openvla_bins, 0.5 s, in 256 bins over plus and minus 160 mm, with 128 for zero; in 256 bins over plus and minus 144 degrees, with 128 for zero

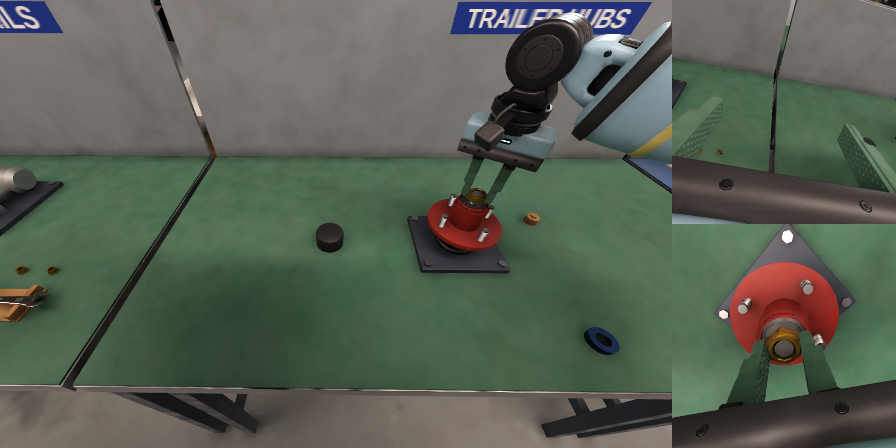R 251 -57 454, 0 70 71, -83 -40 39, 29. L -441 -68 117, 11 -39 92, 99 6 -9, 110. Base. Camera 424, 0 -70 -71

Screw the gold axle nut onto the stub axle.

128 128 128 128 165 166 0 128 128 128 128 128 128 255 128 128 128
